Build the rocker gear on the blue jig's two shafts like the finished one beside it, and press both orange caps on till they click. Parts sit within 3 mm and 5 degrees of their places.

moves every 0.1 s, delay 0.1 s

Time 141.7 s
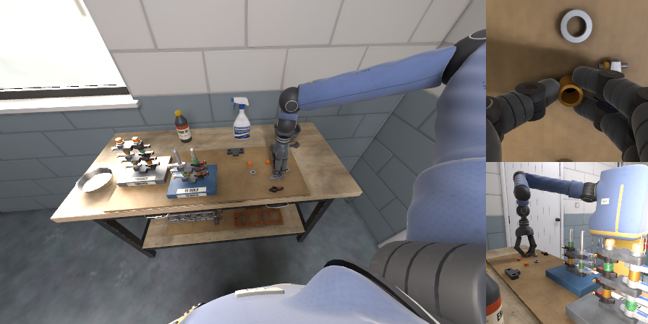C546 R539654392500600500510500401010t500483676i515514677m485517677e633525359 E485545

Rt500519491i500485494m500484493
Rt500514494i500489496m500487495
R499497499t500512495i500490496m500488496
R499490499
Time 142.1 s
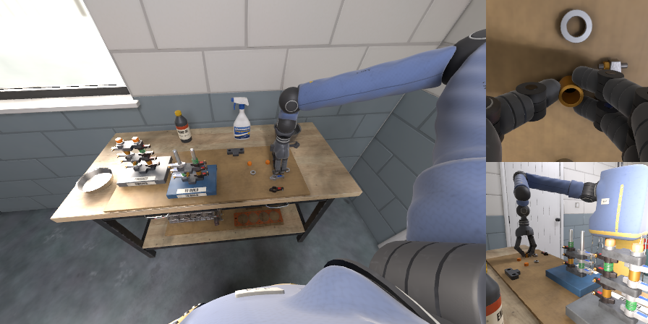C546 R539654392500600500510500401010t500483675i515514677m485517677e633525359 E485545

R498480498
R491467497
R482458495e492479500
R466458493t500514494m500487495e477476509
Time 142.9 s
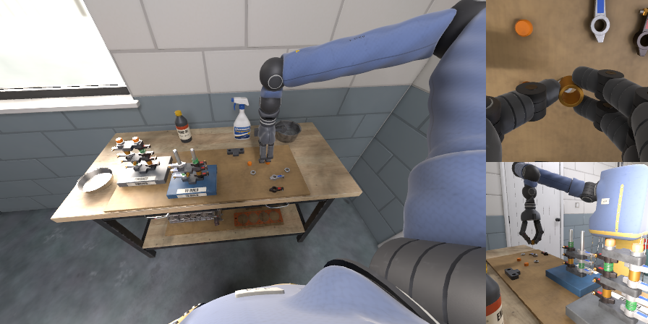C546 R517628388500600500510500401010t500483675i515514677m485517677e620510364 E485545

R448468489e458479512
R448467489e457480511
R447467490e457480509
R447467490e456481507
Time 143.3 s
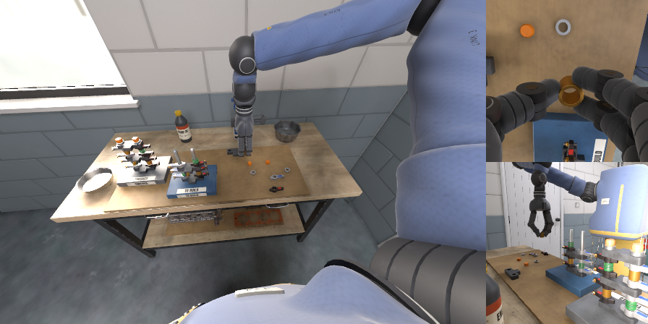C546 R494615383500600500510500401010t500483675i515514677m485517677e600500370 E485545

R447468489e455479504
R446469489e451466496
R445470489e450467494
R444474489e451480497
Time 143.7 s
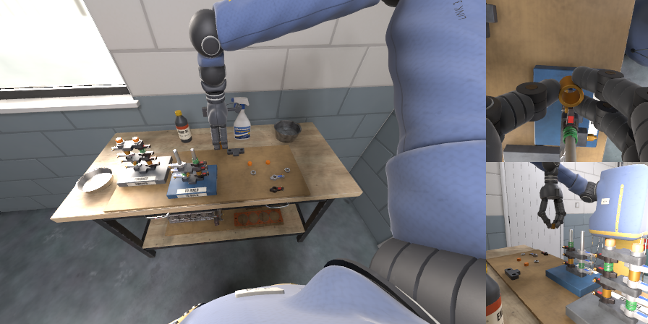C546 R471602379501600500510500401010t500483675i515514677m485517677e578487370 E485545

R443481489e450490501
R441488489e447496502
R440494488e445500502
R443499488e448503500
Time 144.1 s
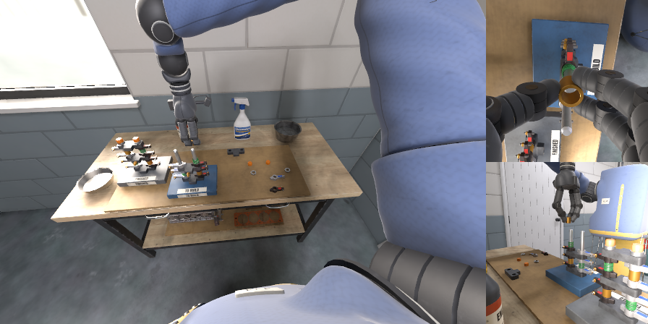C546 R446595375501600500510500400010t500483675i515514677m485517677e555480370 E485545

R450500490e454504499
R464500492
R477499494
R489499497
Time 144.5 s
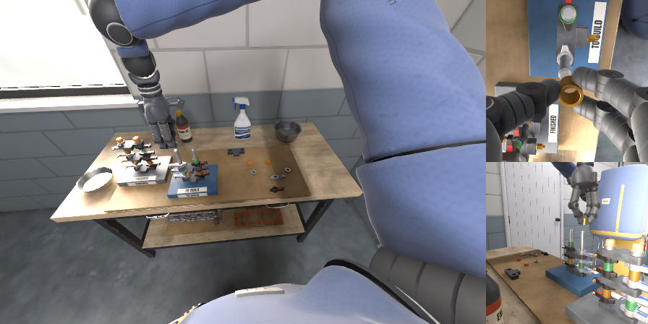C546 R428595371501600500510500401010t500483675i515514677m485517677e535480369 E485545

hold
hold
hold
R503503501
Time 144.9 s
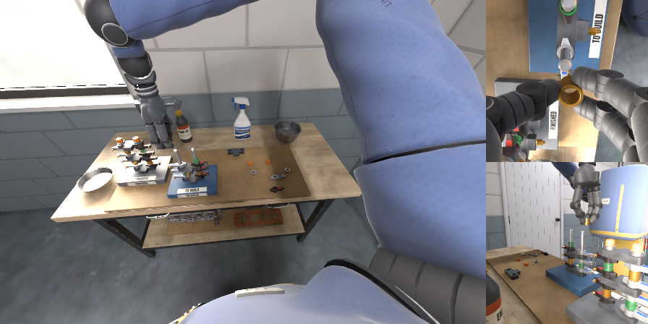C546 R426595371500600500510500401010t500483675i515514677m485517677e532481369 E485545

R508507503
R509509503
R506510502
R502510501
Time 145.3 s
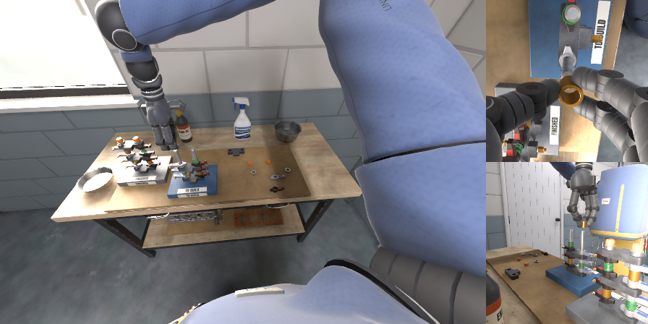C546 R429598373500600500510500401010t500483675i515514677m485517677e535483370 E485545

R499510499
R499512498
R499515498
R500522499e496512506
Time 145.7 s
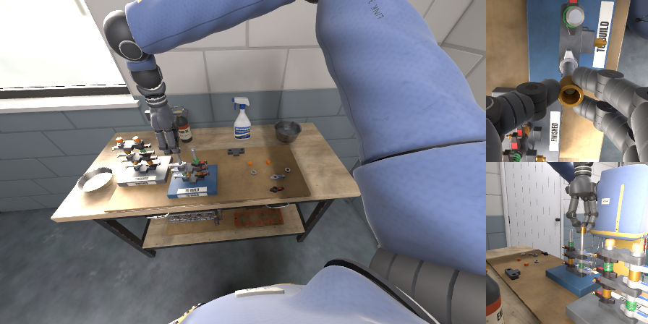C546 R429604373500600500510500401010t500483675i515514677m485517677e535486372 E485545

R500527499t500518492i500486495
R499526498t500513495i500490497m500487495
R500523498i500491497
R500517498t500515493i500489495m500485494
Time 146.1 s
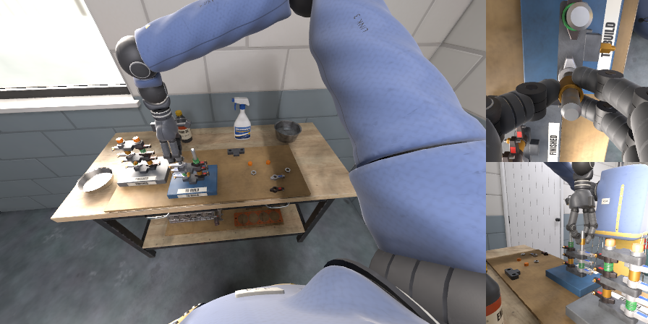C546 R429615373500600500510500401010t500483676i515514678m485517677e533492375 E485545

R499510499t500512495i500492497m500489496
R499504498t500504499i500497499m500496499
Rt500499500i500501500m500501500
R500499499t500498500i500502500m500502500
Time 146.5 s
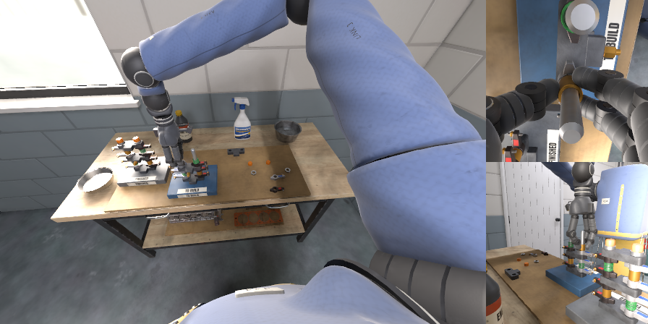C546 R429620373500600500510500401012t500482676i515514678m485517678e532495376 E485545

Rt500497500i500504500m500503500
R499499499t500496500i500504500m500504500
Rt500495500i500508500m500505500
Rt500497500i500506500m500503500
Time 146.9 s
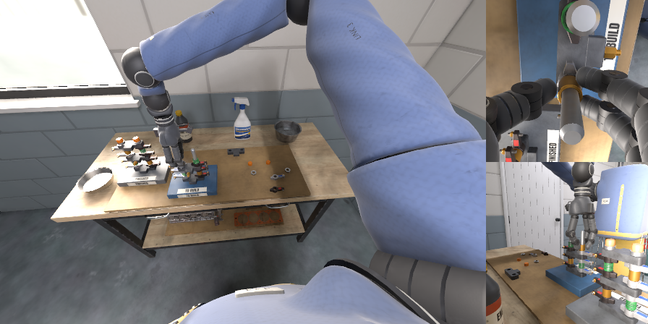C546 R429620373500600500510500401020t500478676i515518678m485521678e532496376 E485545

hold
hold
hold
hold
R499491498
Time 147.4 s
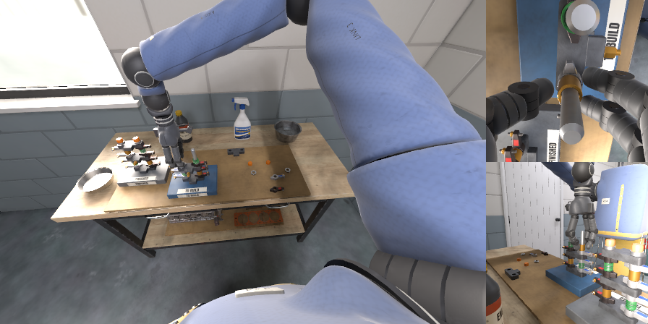C546 R429620373500600500510500401025t500476676i515524678m485523678e532496376 E485545

R499481498t500499500
R500467498e505481491
R501456497e507474488
R508451496e514473488
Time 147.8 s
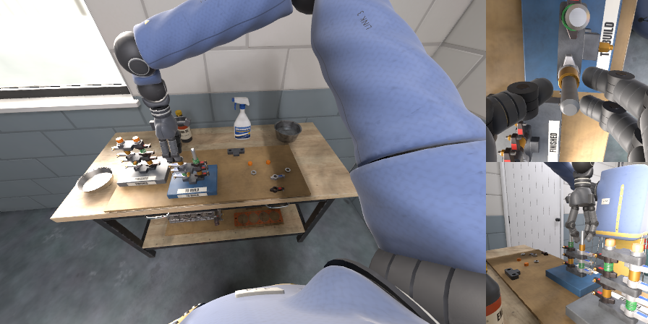C546 R430610372500600500510500401026t500475676i515524678m485523678e534490374 E485545

R518454495t500499500i500501500m500502500e523476489
R535472494e537486495
R551492494i500501500e549497500
R558505494e554504502
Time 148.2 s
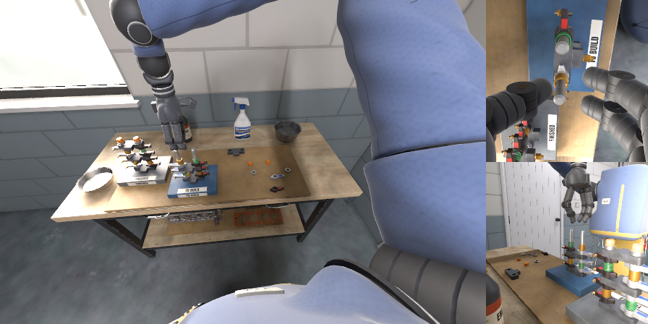C546 R441595371500600501510501401028t500474676i515524678m485525678e545480370 E485545

R557511493e553507501
R553517492499499499500e549511502
R551523492e546516502
R549527493e545519502
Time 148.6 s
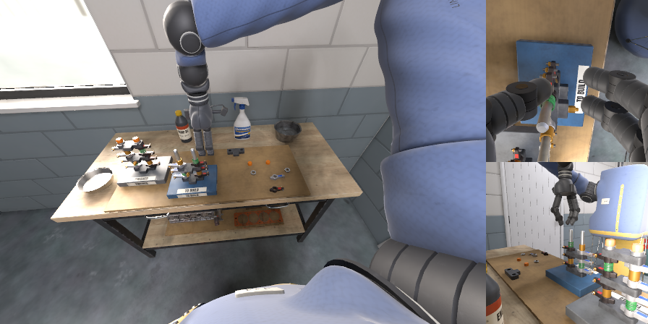C546 R465601368499600500511500401028t500474676i515525678m485525678e568482370 E485545

R549530494e545521501
R550530494e545522500
R550530493e545524498
R549530493e545524496
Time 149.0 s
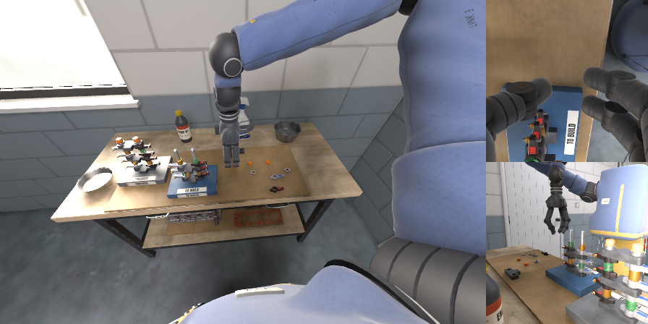C546 R488614366500600500511500401029t500474676i515525678m485525678e588491370 E485545

R548530493500499499500e545525494
R548529494e546526491
R548530494e547528489
R548530494e548528486
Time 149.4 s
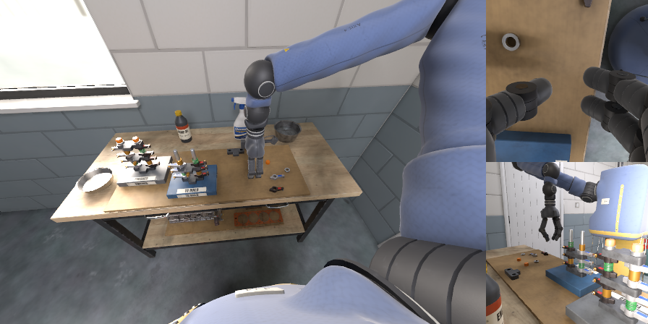C546 R509628364500600500512500401029t500474676i515525678m485525678e607501367 E485545

R547531494e547527484
R541532494
R531531495
R519526497
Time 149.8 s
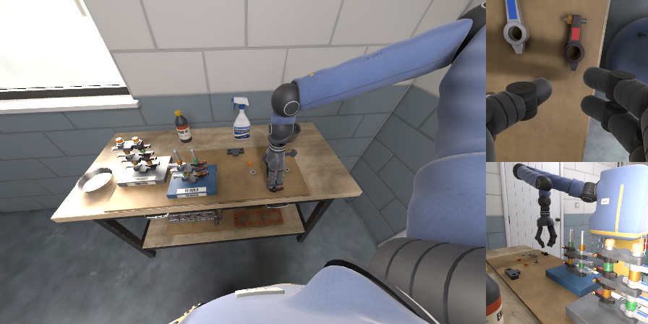C546 R528642362500600499512499401029t500474676i515525678m485525678e626513361 E485545

R510517498501500500500
R503508499
hold
R499498499
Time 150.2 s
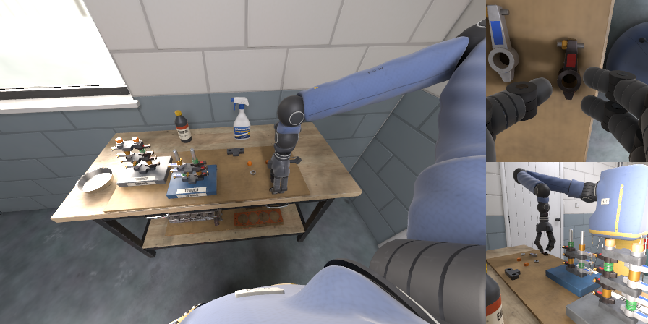C546 R532649362500600500512500401029t500474676i515525678m485525678e631520359 E485545

hold
hold
hold
R499505499
R499511499500501499500e497506504
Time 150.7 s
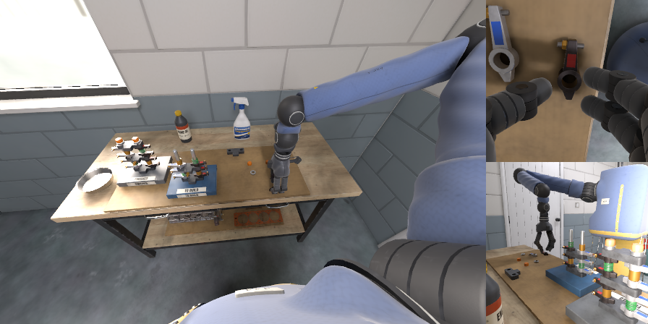C546 R532649362500600500512500401029t500474676i515525678m485525678e631520360 E485545

R499513499500502499500e499507504
R499512499e502507502
R500507498
hold
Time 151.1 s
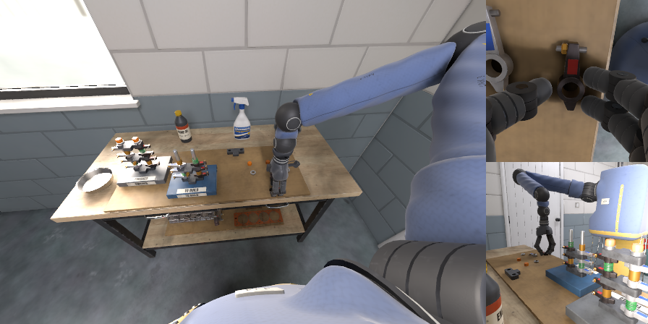C546 R533655362500600500510500401028t500474676i515525678m485525678e629522362 E485545

Rt500504500i500496500m500496500
hold
Ri500496500m500496500
Rt500504500i500496500m500496500
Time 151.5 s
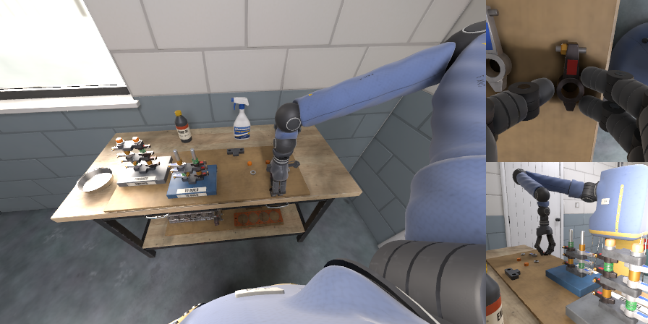C546 R533655362500600500510500401023t500477676i515522678m485522678e629522362 E485545

Rt500504500i500496500m500496500
Rt500503499i500497499m500498499
Rt500507497i500495498m500496498
Rt500511496i500492497m500493497
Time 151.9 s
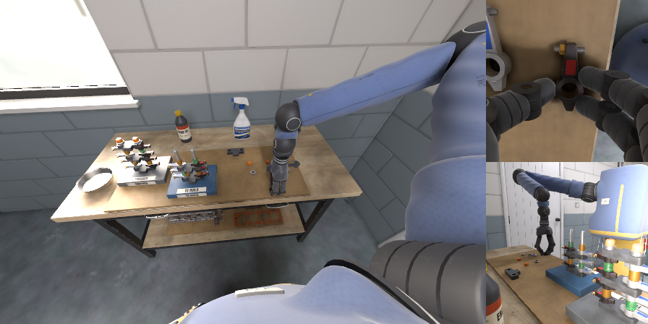C546 R533655362500600500510500401019t500478676i515520678m485519677e629522362 E485545

Rm500494498
hold
Ri500492498m500494499
hold
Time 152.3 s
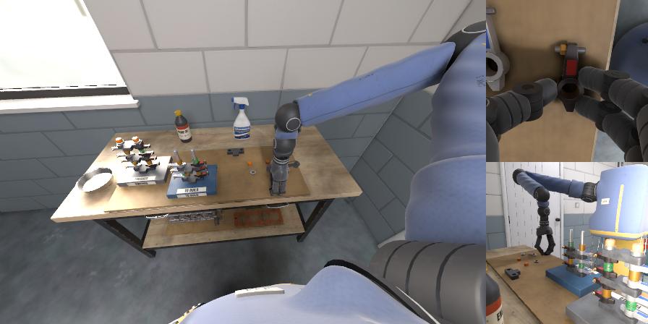C546 R533655362501600500510500401017t500480675i515519677m485519677e629522362 E485545

Rm500493498
R499496499
R499488499
R497476499
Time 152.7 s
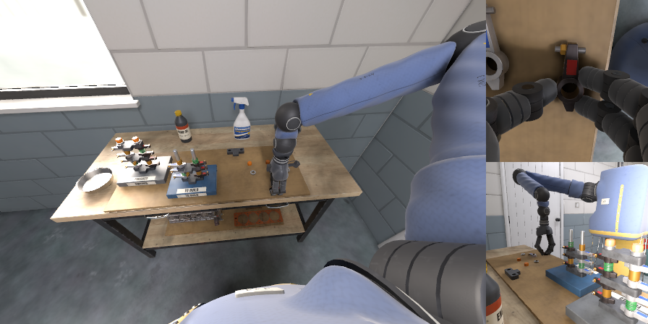C546 R533654362501600500510500401016t500480676i515519678m485518677e629522362 E485545

R492464499
R480460499500500500500e491475499
R465462501e474472509
R455465503e463473515
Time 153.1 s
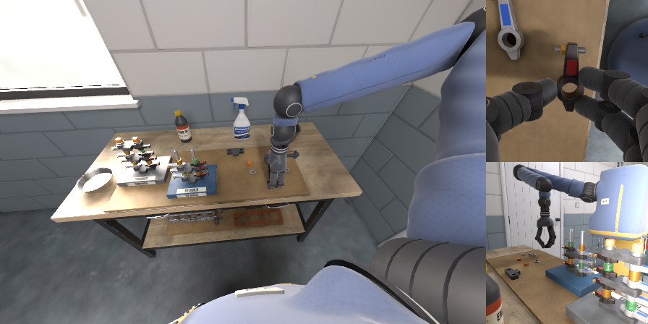C546 R526639362500600500510501401016t500480676i515519678m485518677e627514360 E485545

R452468504e459475515
R451468503e460478513
R452468502e461478510
R453468502i500491497e461478508
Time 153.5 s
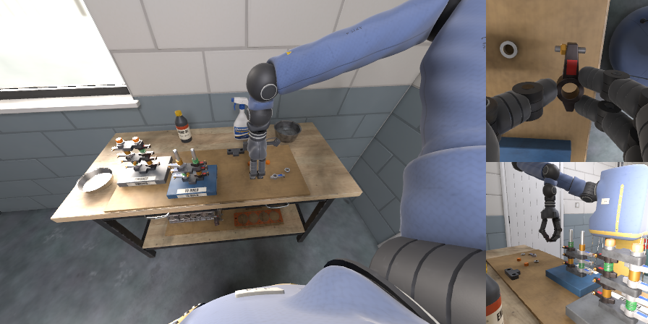C546 R506626364501600500510500401016t500480676i515519678m485518677e609502367 E485545

R452469502e461480507
R451469502e461481505
R452469503e462482503
R452468503500501501500e462482501
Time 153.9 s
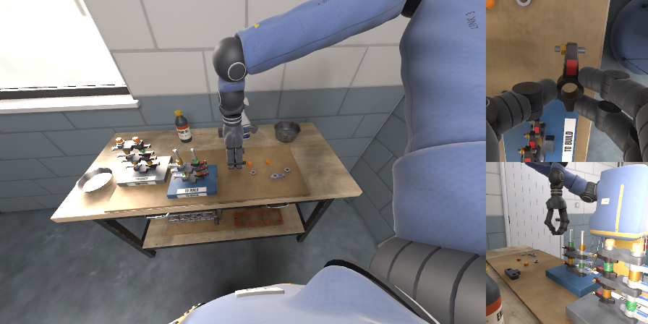C546 R485613365501600500510500401016t500480676i515519678m485518677e590491370 E485545

R451469503e461484501
R450472502e457486500
R448476502e454489500
R449482503e456493501
